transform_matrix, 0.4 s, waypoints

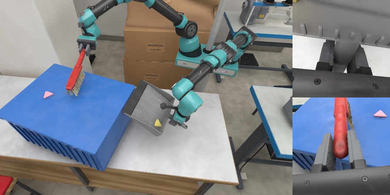R 671 -685 1119, 96 24 -13, 25 -96 9, 22. L 799 -138 886, -2 -32 -95, -100 6 0, 22. Camera 1353 -130 1668, -64 -19 -75, -30 96 1
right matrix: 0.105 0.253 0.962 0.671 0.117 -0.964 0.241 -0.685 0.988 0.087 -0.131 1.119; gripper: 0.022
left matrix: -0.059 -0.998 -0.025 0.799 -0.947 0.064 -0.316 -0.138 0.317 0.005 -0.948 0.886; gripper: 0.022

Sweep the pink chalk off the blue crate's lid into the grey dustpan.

right matrix: 0.109 0.135 0.985 0.696 0.096 -0.988 0.125 -0.787 0.989 0.081 -0.120 1.108; gripper: 0.000
left matrix: -0.060 -0.998 -0.013 0.799 -0.947 0.061 -0.314 -0.137 0.315 -0.006 -0.949 0.887; gripper: 0.000
